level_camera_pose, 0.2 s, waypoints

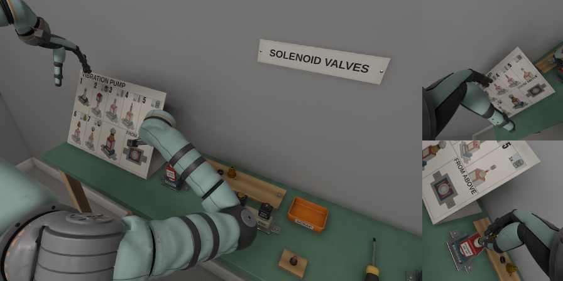R -117 500 616, 4 100 5, 13 -6 99, 6, tips 13 29 105, 20 47 105, 5 47 106. L -354 248 633, 0 100 0, -34 0 -94, 81, tips 13 10 103, 18 -89 104, 3 -90 105. Base. Camera 617, 1 58 81, 100 -1 0
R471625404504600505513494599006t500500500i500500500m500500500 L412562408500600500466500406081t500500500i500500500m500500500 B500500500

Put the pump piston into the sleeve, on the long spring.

R471626404504600505513494599000t499514495i499496498m500492496
